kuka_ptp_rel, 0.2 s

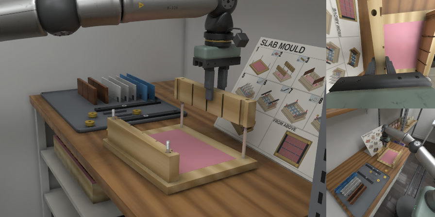R joints -141 -79 -104 32 -72 92 78, 706 -290 151, 0 0 -100, -100 -7 0, 26. Torso joints 584. Base. Camera 125 -1073 400, 47 84 -29, 88 -48 2

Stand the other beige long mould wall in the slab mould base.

PTP_REL {A1 0.89, A2 -0.78, A3 -0.19, A4 1.90, A5 -0.24, A6 -1.58, A7 0.90}
GRIP(0.0)
